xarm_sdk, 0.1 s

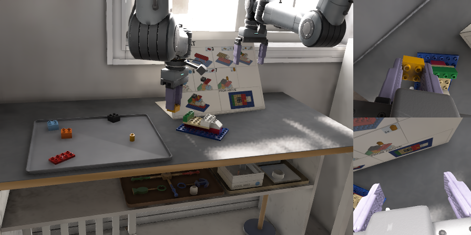R 486 -246 209, 0 0 -100, 0 -100 0, 94. L 351 89 98, 0 0 -100, 66 -75 0, 30. Base. Camera -666 417 486, 88 -30 -38, -30 -95 6
right.set_servo_cartesian([485.7, -246.1, 209.5, 180.0, 0.0, 0.0])
right.set_gripper_position(850)
left.set_servo_cartesian([351.1, 89.1, 97.6, -179.8, 0.0, 41.4])
left.set_gripper_position(274)
base.move(0.0, 0.0, 0.0)

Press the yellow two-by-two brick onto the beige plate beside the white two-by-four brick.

right.set_servo_cartesian([485.6, -246.2, 209.5, 180.0, 0.0, 0.0])
left.set_servo_cartesian([348.9, 35.7, 98.9, -180.0, 0.1, 46.4])
left.set_gripper_position(2)
base.move(-0.1, 0.2, 0.0)
